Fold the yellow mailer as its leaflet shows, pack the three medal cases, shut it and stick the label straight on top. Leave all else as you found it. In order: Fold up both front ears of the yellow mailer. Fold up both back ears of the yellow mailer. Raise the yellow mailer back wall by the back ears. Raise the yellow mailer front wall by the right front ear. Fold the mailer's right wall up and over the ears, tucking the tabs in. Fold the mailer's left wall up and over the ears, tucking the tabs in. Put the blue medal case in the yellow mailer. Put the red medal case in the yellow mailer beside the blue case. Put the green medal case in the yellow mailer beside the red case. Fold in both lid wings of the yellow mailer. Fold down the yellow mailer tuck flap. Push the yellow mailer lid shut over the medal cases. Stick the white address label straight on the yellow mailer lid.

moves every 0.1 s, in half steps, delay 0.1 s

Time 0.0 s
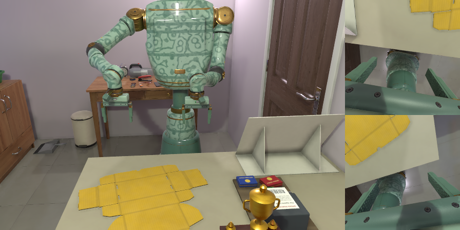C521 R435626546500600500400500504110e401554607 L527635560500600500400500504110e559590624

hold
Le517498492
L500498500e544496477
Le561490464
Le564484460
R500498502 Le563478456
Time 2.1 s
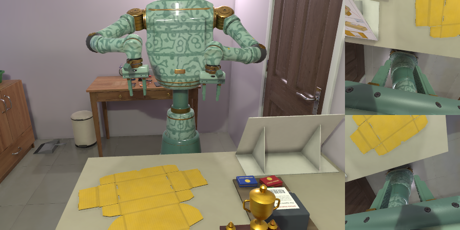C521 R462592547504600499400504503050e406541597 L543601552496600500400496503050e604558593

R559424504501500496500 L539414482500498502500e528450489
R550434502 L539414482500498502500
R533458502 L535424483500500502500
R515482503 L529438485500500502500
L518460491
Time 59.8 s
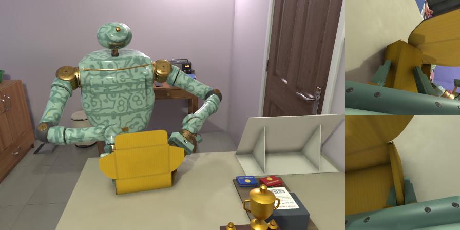C521 R438675494511584447402500479009e360628524 L493660505452557433432428487052e553618604

L488516493507500464496
L495518496508498462500e485504463
L500518496508500462490e484502462
L503516497507500468493e485504469
L499514497505500478500
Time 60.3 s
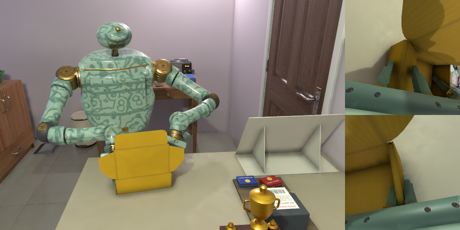C521 R438675494511584447402500480010e360627524 L490664504474573436412455483039e549621595

L502516496506500481500
L505514498505500478488
L507516499506500472500
L511518500508500466479
L511518500510500463500
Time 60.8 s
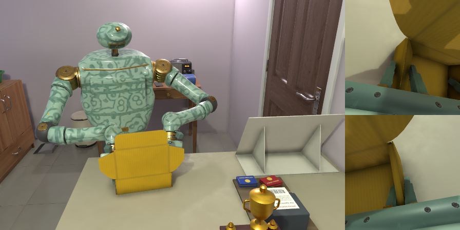C521 R438675494511584447402500480009e360627524 L490667504492579439405476482030e545623589

L511518500509500465490
L514524502506500476490
L515530500
L511532500504500500496
L511528500
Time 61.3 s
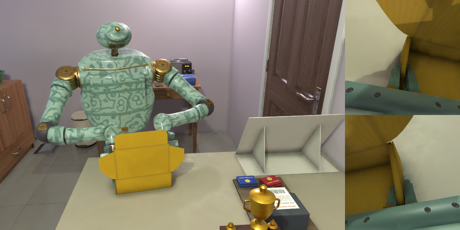C521 R438675494511584447402501480009e360627524 L492668504511581442402500481011e541624584

L509530499
L509528499
L509526499
L509526499503502499496
L509526499503502499509
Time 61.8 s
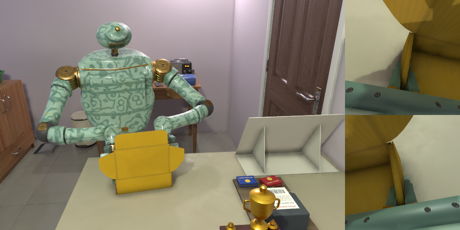C521 R438675494512584447402501480009e360627524 L492672504511581443402500481009e540626584

L509532499502502501490
L508534497
L510534498502500501508
L510538498502500501490
L510540498
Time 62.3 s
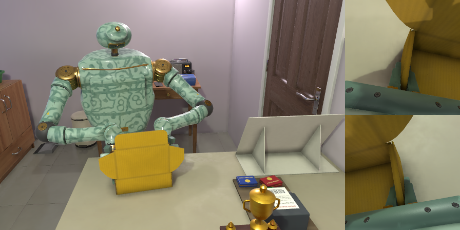C521 R438675494512584447402501480009e360627524 L492674504511582443402500481009e540626584

hold
L508534497499502497509
hold
hold
hold
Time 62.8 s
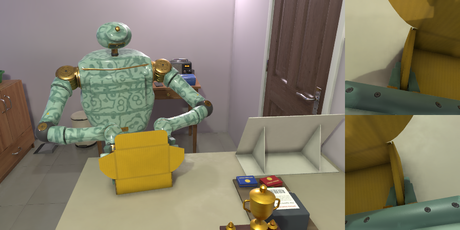C521 R438675494512584447402501480009e360627524 L493675505511583445402500481010e540626584

hold
L509526495
L509522495
hold
hold
R499526493 L509528495
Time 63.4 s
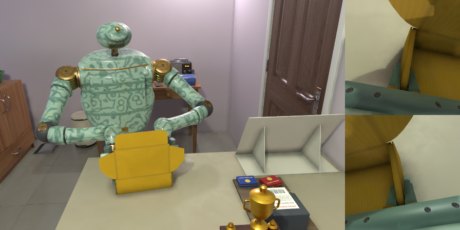C521 R438675494512584447402501480009e360627524 L492675505511583445402500481010e540626584

R499530493 L509532495
R499532493 L509534495
hold
hold
R498530495 L509532495
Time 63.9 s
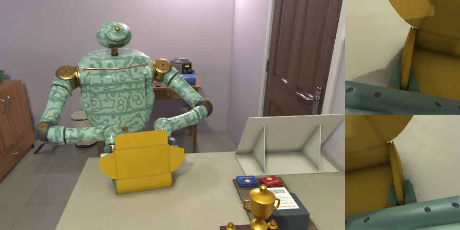C521 R438675494512584447402501480009e360627524 L492675505511583445402500481010e540626584

R500516496 L504518495e504502506
R502502496 L502506496
R507500494492504499500 L509504489494504499500
R516500489492506499500 L519504480494506499500
R523502488494508499500 L526504474496508500500
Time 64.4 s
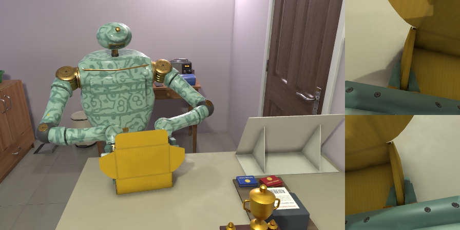C521 R439675493511584446402500481009e361628524 L493674504510583445401500483010e541625584

R526502485494510499500 L530506471497508501500
R528504486496510500500 L532506470498508499500
R528504486496508498500 L532506472498508499500
R525504487496508498500 L529508473498508499500
R519504491497508501500 L523508477498506499500
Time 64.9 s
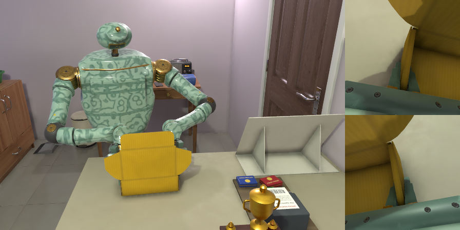C521 R446675490507583444401500489009e369629524 L501674496506582444400500490010e543622584

R511504494 L514508487
hold
hold
hold
L500500500500500500500
hold
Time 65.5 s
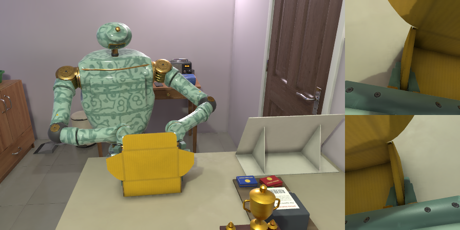C521 R448675489505583444400500491009e373629524 L503674494505582444400501493010e543621584

hold
hold
R499504497498500499514 L500500500500500500514
hold
L500502500
hold
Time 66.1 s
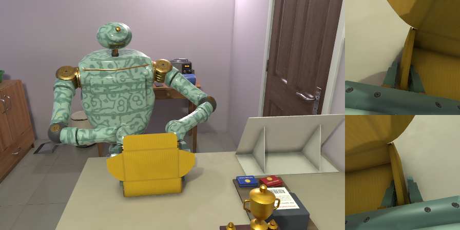C521 R448674489505583444400500491023e373629524 L503674494505583444400501493024e544621583

hold
R497484501 L500480500497500501500
R497452501 L500452500497500501520
R492422499 L496424505
R482410501497500501540e491472481 L487412514
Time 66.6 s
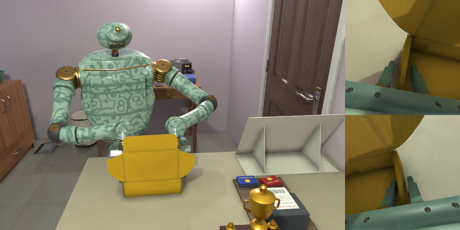C521 R448668489505582444400500491023e373628523 L503667494504582443400500493044e545619584

R456422505503494503540 L475430528511504500500
R427448508510484507538 L466458544526508500500
R406470510513478510500 L454482556532510501500
R398484510513478510500 L445496566534510502500
R397490512513480510500 L443502571536512502500
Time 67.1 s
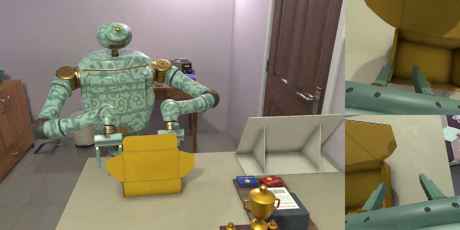C521 R432652491508586449402497479073e360621520 L495654505501591458400500498044e546611580

R397490512513480510500 L445502572537512501500
R394490513514480508500 L444502574537512501500
R394490513514478508500 L442500573536510502500
R396490514514478508500 L442498573536510502500
R397490512513480510500 L444498574537510501500
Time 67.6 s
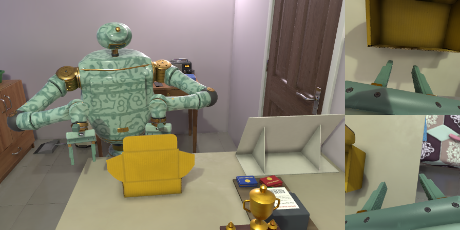C521 R404649494510592461409493460073e331614526 L480655524497599489400498508044e543606572

R397490512511480509500 L448498569534510502500
R399490513512480507500 L453498563532510503500
R412490512512482507500 L469500541522506501500
R427492508510486507500 L486500518511502500500
R456494505505492504500
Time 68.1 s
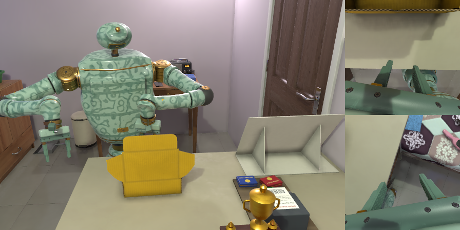C521 R380647497510595472417492444073e309603540 L469654538497599513401495515044e537602564

R481496503
hold
hold
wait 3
R499500502 L501498503
hold
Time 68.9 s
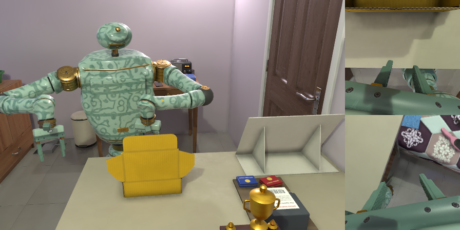C521 R375646497509596474419492441073e305599544 L469654539496599514401494515044e536602563

L501498503
R499500502
hold
B500502501
B501509505
B501521512
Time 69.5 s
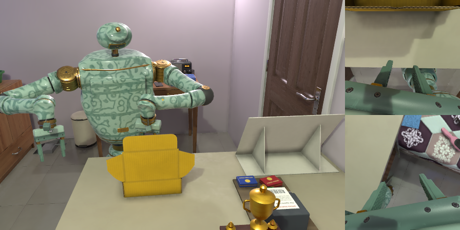C521 R375646498509596474419492441073e305599544 L469654539497599514401494515044e537602564

B502535520
B502546527
B503553531
B503558534
B502560535
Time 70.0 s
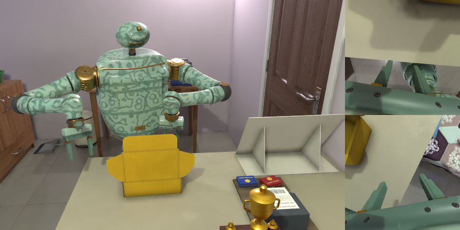C521 R409646499511596475425492434073e331599540 L499654549495599514400494506044e560602578

B502558534
B502551530
B502543525
B502532518
B502519511
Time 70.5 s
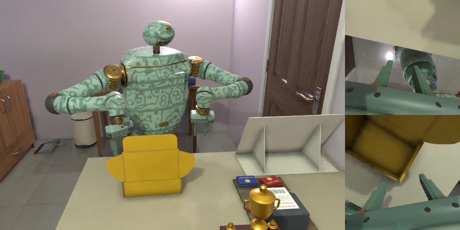C521 R450646506514596477433492426073e370599537 L534654566493599513400494495044e593602602

B501507505
B503504504
B507507508
B511513513
B515519518
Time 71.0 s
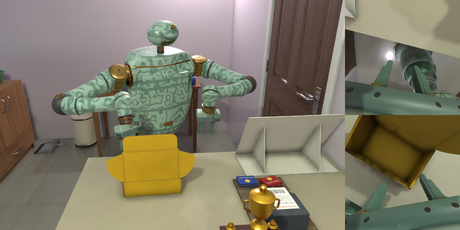C521 R456646506515596477435492425073e379599535 L539654568494599513400495492044e600602607

B518523521
B521526524
B523528527
B524531530
B525532531
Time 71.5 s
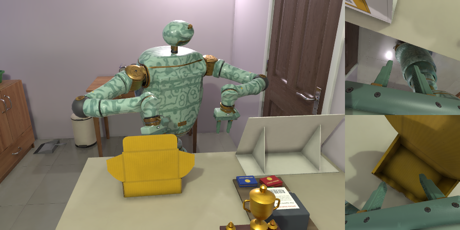C521 R488646502517596478442492419073e404599525 L564654571492599513402494483044e618602615

B525532530
B525531530
B524530529
B522528527
B520525524
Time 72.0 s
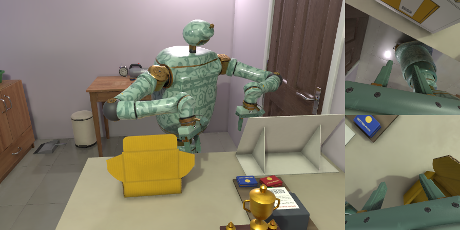C521 R524646501519596481452492413073e439599515 L593654579491599512404494472044e641602628

B517521520
B514517516
B510512511
B506507507
hold
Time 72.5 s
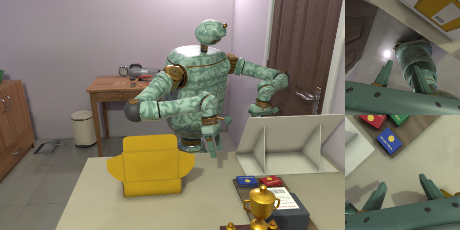C521 R545646503520596482457492410073e461599511 L609654584490599511406494466044e655602638

hold
hold
hold
hold
E495500
